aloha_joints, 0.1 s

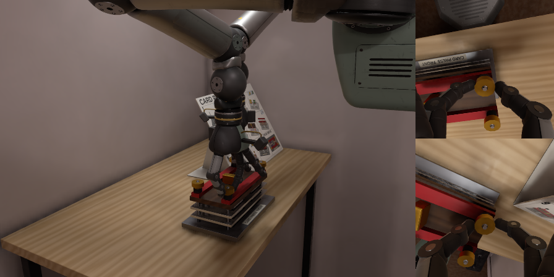R joints 104 29 -124 118 -60 -2 -123, 431 -145 922, -1 0 -100, 47 -89 0, 27, tips 0 -23 145, 23 103 129, 0 22 147, -23 103 129. L joints 95 17 -113 124 -70 -8 90, 355 56 922, 0 1 -100, 26 97 1, 25, tips 0 23 145, 23 -101 130, 0 -20 147, -23 -102 129. Torso joints 801. Base. Camera 22 748 1250, 47 -84 -27, -88 -48 -2
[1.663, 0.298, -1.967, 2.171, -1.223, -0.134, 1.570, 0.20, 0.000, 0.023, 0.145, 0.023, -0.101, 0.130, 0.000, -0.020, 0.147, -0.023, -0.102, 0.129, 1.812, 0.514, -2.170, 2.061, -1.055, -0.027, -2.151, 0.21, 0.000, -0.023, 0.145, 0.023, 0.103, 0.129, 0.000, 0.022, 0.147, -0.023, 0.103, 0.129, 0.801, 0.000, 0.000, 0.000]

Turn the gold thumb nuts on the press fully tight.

[1.664, 0.297, -1.968, 2.174, -1.223, -0.137, 1.556, 0.08, 0.000, 0.018, 0.143, 0.023, -0.102, 0.130, 0.000, -0.012, 0.143, -0.023, -0.102, 0.130, 1.811, 0.516, -2.168, 2.063, -1.057, -0.028, -2.133, 0.01, 0.000, -0.008, 0.139, 0.023, 0.100, 0.132, 0.000, -0.001, 0.137, -0.023, 0.100, 0.132, 0.801, 0.000, 0.000, 0.000]
